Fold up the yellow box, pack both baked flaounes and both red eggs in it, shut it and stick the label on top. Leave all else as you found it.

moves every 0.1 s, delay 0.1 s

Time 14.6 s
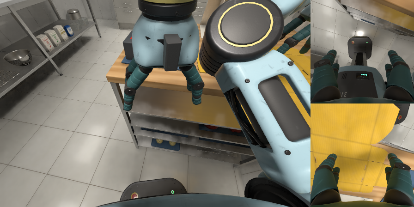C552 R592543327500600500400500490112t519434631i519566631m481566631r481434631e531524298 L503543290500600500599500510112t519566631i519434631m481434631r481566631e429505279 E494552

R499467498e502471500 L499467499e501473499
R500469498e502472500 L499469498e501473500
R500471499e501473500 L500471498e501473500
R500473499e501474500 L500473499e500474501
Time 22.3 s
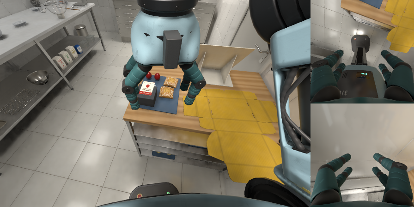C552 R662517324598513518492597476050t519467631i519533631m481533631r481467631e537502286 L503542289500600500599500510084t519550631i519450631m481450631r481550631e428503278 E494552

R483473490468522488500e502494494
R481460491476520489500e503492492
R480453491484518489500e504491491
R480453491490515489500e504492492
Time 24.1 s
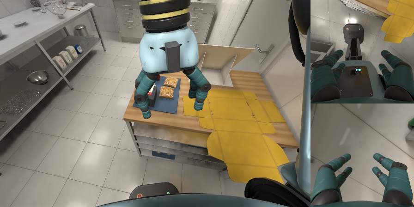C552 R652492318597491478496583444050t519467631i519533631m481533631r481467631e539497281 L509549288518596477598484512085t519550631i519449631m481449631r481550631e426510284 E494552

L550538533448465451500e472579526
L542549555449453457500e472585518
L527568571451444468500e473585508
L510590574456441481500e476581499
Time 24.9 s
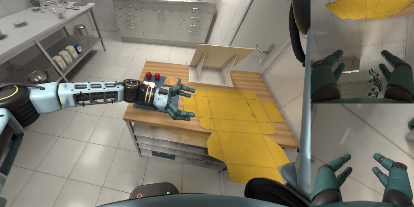C552 R652492317597491478496583444050t519467631i519533631m481533631r481467631e539497280 L530596321598518494507495600085t519550631i519449631m481449631r481550631e411562291 E494552

hold
L497509500
hold
hold
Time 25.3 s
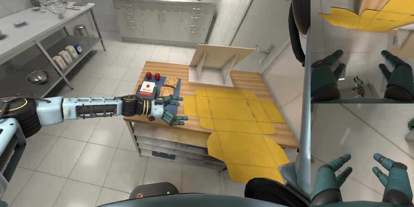C552 R652493318597491478496583444050t519467631i519533631m481533631r481467631e539497281 L527606324598522504495503600085t519550631i519449631m481449631r481550631e410565290 E494552

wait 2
L501498501500498500500
L504496507499495500500
L508492515498489499500
L510489525495481498500
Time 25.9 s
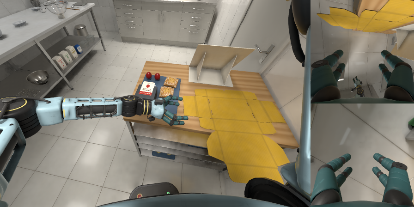C552 R652493318597491478496583444050t519467631i519533631m481533631r481467631e539497281 L528606325597522507492504600085t519550631i519449631m481449631r481550631e410566290 E494552

L509488533492474498500
L505490538488469500500e507526495
L497496538483466503500e508530493
L487506533476465507500e509534490
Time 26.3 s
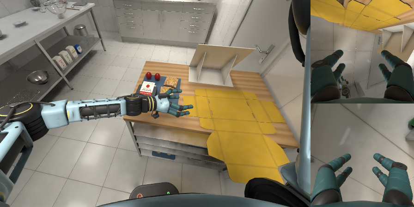C552 R652493318597491478496583444050t519467631i519533631m481533631r481467631e539497280 L531602337591523534463514592085t519550631i519449631m481449631r481550631e412573289 E494552

L476517523469466510500e509538486
L466527510463470513500e509539483
L458534492458476516500e508539480
L453536474455484517500e508537479
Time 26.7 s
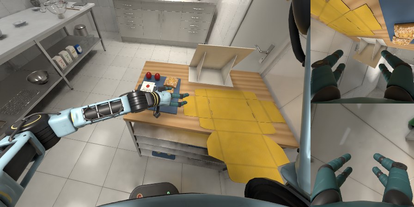C552 R652493318597491478496583444050t519467631i519533631m481533631r481467631e539497280 L522609346570550551430536562085t519550631i519449631m481449631r481550631e415585283 E494552

L452533458454492516500e507534477
L454526448456500513500e506531477
L457518444459505510500e506526478
L462510446465509508500e506522481
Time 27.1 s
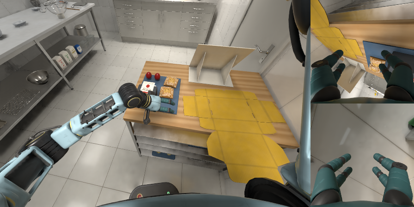C552 R652493318597491478496583444050t519467631i519533631m481533631r481467631e539497281 L508619334555579527418546535085t519550631i519449631m481449631r481550631e416594277 E494552

L467505452471510505500e505517484
L474502463478509504500e504512488
L482500475486506502500e503507493
Le503503498
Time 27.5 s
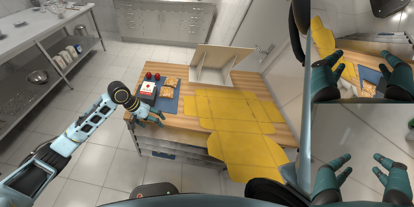C552 R652492318597491478496583444050t519467631i519533631m481533631r481467631e539497281 L496622317551586492418551525085t519550631i519449631m481449631r481550631e417601271 E494552

L496499494497502501500
hold
hold
hold
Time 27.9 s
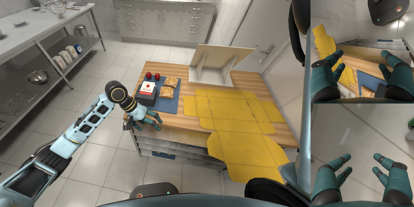C552 R652492318597491478496583444050t519467631i519533631m481533631r481467631e539497281 L493622314549586486418551525085t519550631i519449631m481449631r481550631e417602270 E494552

R503499497499509488500
R506499496499518476500
R505500499498522466500
R501500505497520462500
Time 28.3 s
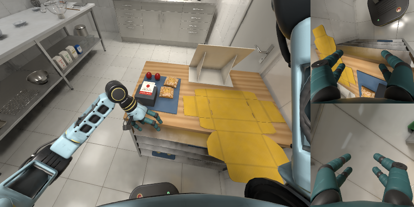C552 R653492317593480470499583444050t519467631i519533631m481533631r481467631e541502287 L493622314549586485418551525085t519550631i519449631m481449631r481550631e417602270 E494552

R492501512496515459500 L501500499
R482502518494510456500
R474506524492504455500
R468512529490500455500
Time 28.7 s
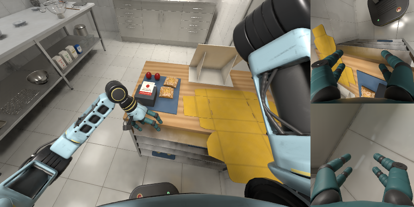C552 R649491321563437456528572437050t519467631i519533631m481533631r481467631e550526305 L493622314549586485418551525085t519550631i519449631m481449631r481550631e417601269 E494552

R464521535488495456500e526560517
R461529539485491458500
R460535539484488459500
R460539537483486461500
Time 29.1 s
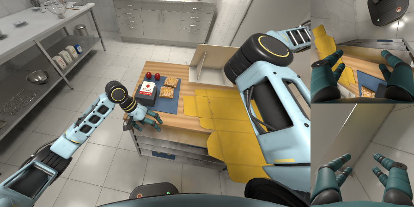C552 R637498334526408470561540432050t519467631i519533631m481533631r481467631e558546310 L493622314549586485418551525085t519550631i519449631m481449631r481550631e417602269 E494552

R461547532482483465500
R462555528480481469500
R463560524479479472500e516559489
R464561523479479473500e521562482
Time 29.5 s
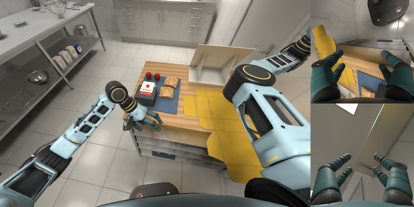C552 R623514346492401492582498443050t519467631i519533631m481533631r481467631e564564308 L493622314549586485418551525085t519550631i519449631m481449631r481550631e417602269 E494552

R463558523478481473500e526560478
R462554524477484472500e530551475
R457543526476490468500e527537477
R452532527475495465500e520525482
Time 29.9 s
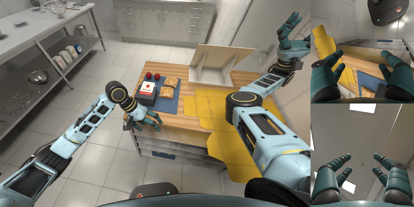C552 R612531354465407510586464464050t519467631i519533631m481533631r481467631e570579303 L493622314549586485418551525085t519550631i519449631m481449631r481550631e417602269 E494552

R449523528475499463500
R448521528474501462500
R450526526475503461500
R453535523476503460500
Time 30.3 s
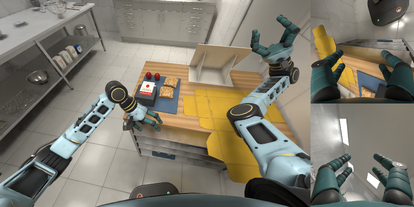C552 R595542365431434532564425483050t519467631i519533631m481533631r481467631e574586298 L493622314549586485418551525085t519550631i519449631m481449631r481550631e417602270 E494552

R456543519478504459500e514513486
R458549517479504459500e514513485
R459554514480503459500
R460556512481503459500 L499500499
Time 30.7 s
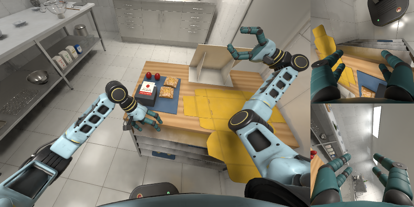C552 R578559374413489548517402508050t519467631i519533631m481533631r481467631e578591292 L493622314549586485418551525085t519550631i519449631m481449631r481550631e417602270 E494552

R464560507483503458500
R468564502485503457500
R471567498486502456500
R473567495488501456500
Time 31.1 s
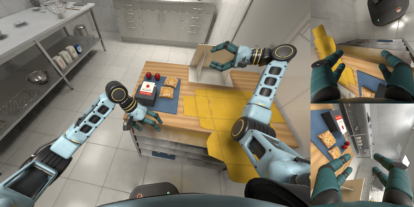C552 R567578377419534548476406526050t519467631i519533631m481533631r481467631e580594290 L493622314549586485418551525085t519550631i519449631m481449631r481550631e417602269 E494552

R475566489491498456500
R477566483494496456500
R478565478496494456500e500516483
R479562477497494458500
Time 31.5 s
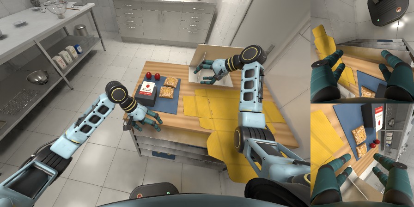C552 R558605373453579540429439536050t519467631i519533631m481533631r481467631e581600283 L493622314549586485418551525085t519550631i519449631m481449631r481550631e417602270 E494552

R485542483498495470500
R492521491
hold
R500501498
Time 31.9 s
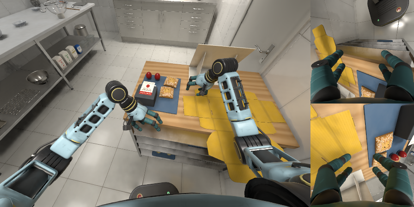C552 R555619368479591537411467533050t519467631i519533631m481533631r481467631e581602280 L493622314549586485418551525085t519550631i519449631m481449631r481550631e417601270 E494552

hold
hold
B500499497
B501495487
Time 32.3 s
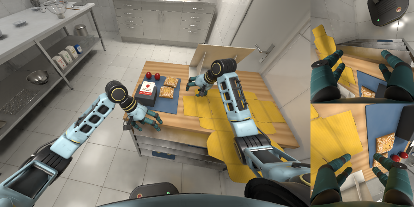C552 R554619368479591536411467532050t519467631i519533631m481533631r481467631e581602280 L493622314549586485418551525085t519550631i519449631m481449631r481550631e417601270 E494552

B501489472
B502483457
B502478445
B502474436
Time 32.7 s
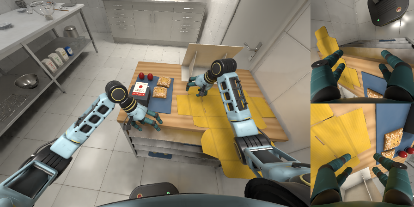C552 R555619368480591536411467533050t519467631i519533631m481533631r481467631e585602279 L494622314550586485418552525085t519550631i519449631m481449631r481550631e421602272 E494552

B502471430
B502470426
B502470426
B502472429
